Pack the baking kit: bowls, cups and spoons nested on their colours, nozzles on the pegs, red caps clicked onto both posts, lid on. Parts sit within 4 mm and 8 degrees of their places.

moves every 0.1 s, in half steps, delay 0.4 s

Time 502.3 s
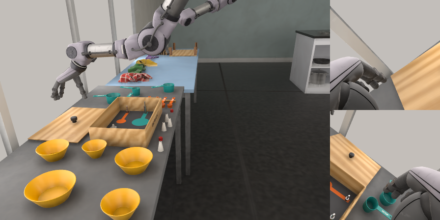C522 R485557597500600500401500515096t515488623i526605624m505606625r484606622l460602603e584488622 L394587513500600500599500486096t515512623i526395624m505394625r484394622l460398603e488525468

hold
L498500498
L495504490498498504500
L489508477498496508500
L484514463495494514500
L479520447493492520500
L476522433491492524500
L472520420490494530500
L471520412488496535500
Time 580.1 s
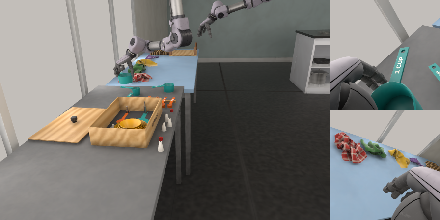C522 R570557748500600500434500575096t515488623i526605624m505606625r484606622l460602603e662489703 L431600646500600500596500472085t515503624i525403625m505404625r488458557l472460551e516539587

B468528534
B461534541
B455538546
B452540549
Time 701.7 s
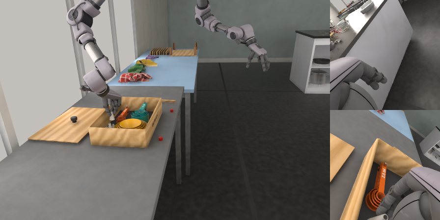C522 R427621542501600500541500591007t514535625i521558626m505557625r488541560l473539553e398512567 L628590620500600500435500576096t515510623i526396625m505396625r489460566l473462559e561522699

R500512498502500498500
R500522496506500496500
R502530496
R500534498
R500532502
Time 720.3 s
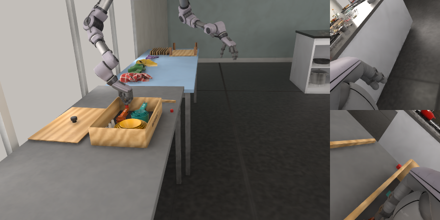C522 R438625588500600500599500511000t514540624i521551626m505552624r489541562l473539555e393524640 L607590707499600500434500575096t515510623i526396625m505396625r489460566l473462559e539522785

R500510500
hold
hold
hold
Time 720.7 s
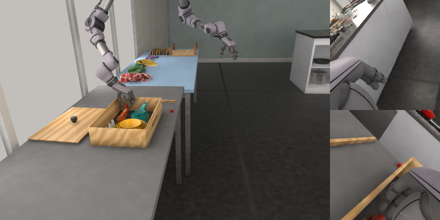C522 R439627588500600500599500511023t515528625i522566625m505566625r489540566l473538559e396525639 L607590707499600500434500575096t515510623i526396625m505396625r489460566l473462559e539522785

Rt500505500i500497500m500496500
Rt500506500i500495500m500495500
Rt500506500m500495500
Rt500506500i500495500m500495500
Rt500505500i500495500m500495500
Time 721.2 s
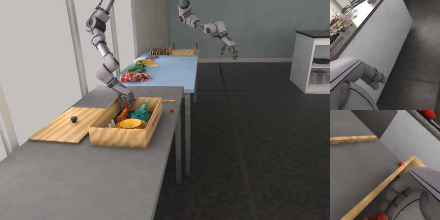C522 R439628588500600500599500511024t515527625i522567625m505566625r489540566l473538559e397526639 L607590707499600500434500575096t515510623i526396625m505396625r489460566l473462559e539522785

Rt500500499i500499500m500495500
Rt500504498i500498499m500499499
Rr500500499l500500499
R500498500r500500498
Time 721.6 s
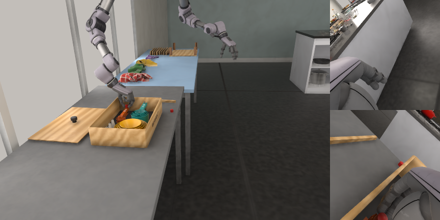C522 R439628588500600500599500511013t515533625i522562626m505560626r489540566l473538559e397526639 L607590707499600500434500575096t515510623i526396625m505396625r489460566l473462559e539522785

R500496500
R500494500
R500490500
hold
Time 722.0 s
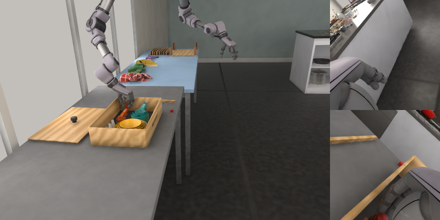C522 R439628588500600500599500511012t515533624i522561625m505560625r489540566l473538559e397526639 L607590707499600500434500575096t515510623i526396625m505396625r489460566l473462559e539522785

hold
hold
Rt501502500i500499500
Rt501500500i500501500m500500501
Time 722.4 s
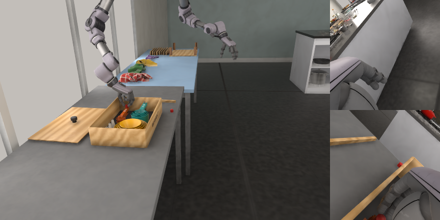C522 R439627588500600500599500511012t514533624i522562625m505560625r489540564l473538558e396525639 L607590707499600500434500575096t515510623i526396625m505396625r489460566l473462559e539522785

R500502500t500499500m500501500
Ri500501500m500501500
Rt500499500i500501500m500502500
R500498500t500498500i500502500m500502500
R502486500t500495500i500505500m500505500
R506470500t500493500i501507500m500508500r500500501l500500501
R520450501500504500500t500494500i500505500
R540436500500510500500
R564444502500514500500r500500501
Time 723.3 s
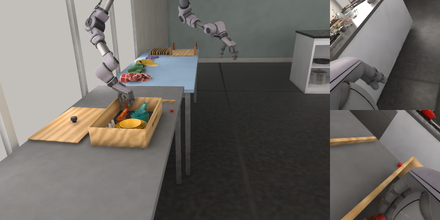C522 R439626588500600500599500511016t515531624i522564626m505562626r489540564l473538558e395525639 L607590707499600500434500575096t515510623i526396625m505396625r489460566l473462559e538522785

R584456505500516498500
R596472505500518498500
R598482501500520500500
R600492503500520500500
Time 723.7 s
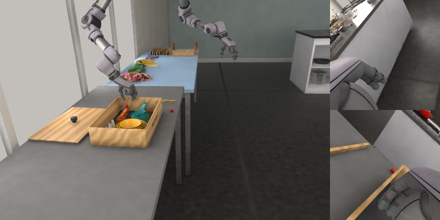C522 R443617588499600500600501508029t515525624i522569626m505569626r489540565l473538559e389521641 L606590707499600500434500575096t515510623i526396625m505396625r489460566l473462559e539522785

R598498503500520500500
R598506503500520500500
R598512503500518500500
R596524505498518500500
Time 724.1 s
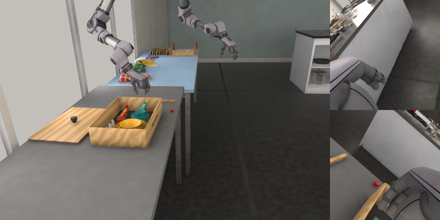C522 R463610588500600500600500494030t515525624i522569626m505570626r489540566l473538559e398529648 L607590707500600500434500575096t515510623i526396625m505396625r489460566l473462559e538522785

R588536503498518500500
R570552504500514500500
R552564501500510500500
R528556502498506500500
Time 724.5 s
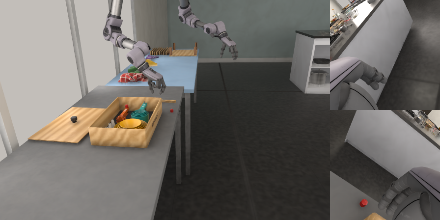C522 R485611589500600501598500479030t515525624i522569626m505570626r489540566l473538559e419538656 L607590707500600500434500575096t515510623i526396625m505396625r489460566l473462559e538522785

R508536500
R500518500
hold
hold
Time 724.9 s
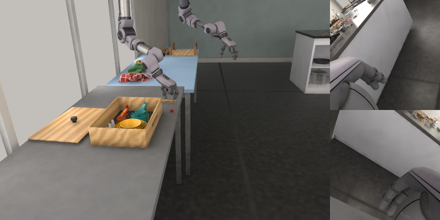C522 R501622590500600501595500469030t515525624i522570626m505570626r489540566l473538559e439541657 L607590707500600500434500575096t515510623i526396625m505396625r489460566l473462559e538522785

hold
R498512500
R498524500
R500538500
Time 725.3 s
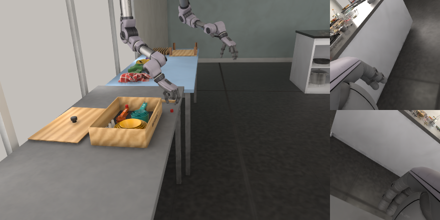C522 R502627589500600500595500468030t515525624i522570626m505570626r489540566l473538559e442541656 L607590707499600500434500575096t515510623i526396625m505396625r489460566l473462559e538522785

R500546500
R500540500
R500526500
R500514502
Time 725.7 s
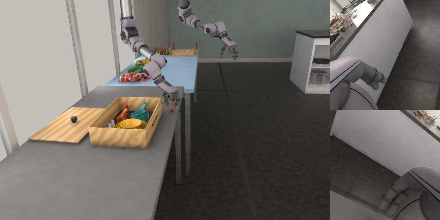C522 R502630590500600500595500468030t515525624i522570626m505570626r489540566l473538559e442541655 L607590707499600500434500575096t515510623i526396625m505396625r489460566l473462559e538522785

hold
hold
hold
hold
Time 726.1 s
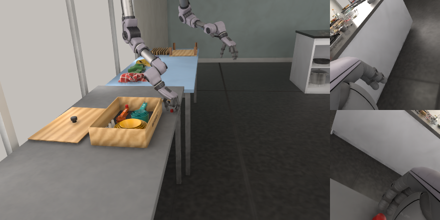C522 R502638590500600500595500468030t515525624i522570626m505570626r489540566l473538559e446541651 L607590707500600500434500575096t515510623i526396625m505396625r489460566l473462559e538522785

hold
R502500500
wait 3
Rt500502500i500498500m500497500
Rt500505500i499494500m500494500
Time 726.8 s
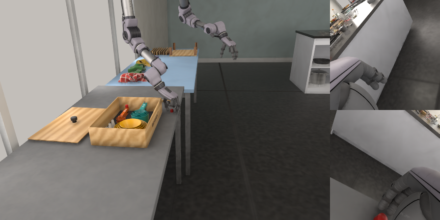C522 R502638590500600500595500468030t515525624i522570626m505570626r489540566l473538559e446541651 L607590707499600500434500575096t515510623i526396625m505396625r489460566l473462559e538522785

hold
Rt500505500i499494500m500494500
Rt500504500i499494500m500494500
Rt500504500i499494500m500494500
Rt500504500i499494499m500494499
Rt500499500i500499499m500494499
